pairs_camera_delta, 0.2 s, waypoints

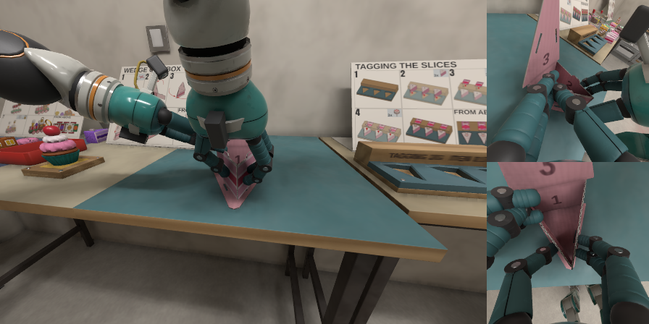R -10 16 267, 8 63 77, 98 7 -16, 25, tips 0 -23 145, 12 21 147, -12 18 146. L -41 -38 277, 87 27 41, 41 7 -91, 0, tips 0 -24 142, 12 -22 157, -12 -21 157. Base. Head -12 22. Camera 159, 0 -93 -37

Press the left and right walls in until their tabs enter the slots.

R: position x=+0 y=+0 z=+0 rotation rx=-0.5 ry=+0.0 rz=+0.1 grip=+9 thumb thumb_x=+0 thumb_y=-4 thumb_z=+0 index index_x=+0 index_y=+4 index_z=+0 middle middle_x=+0 middle_y=+4 middle_z=+0 | L: position x=+0 y=+1 z=+0 rotation rx=-0.3 ry=+0.0 rz=+0.1 thumb thumb_x=+0 thumb_y=-8 thumb_z=-6 index index_x=+0 index_y=+5 index_z=+0 middle middle_x=+0 middle_y=+2 middle_z=+0 | base forward=+0 left=+0 turn_left=+0.0 | head pan=+0.1 tilt=+0.0
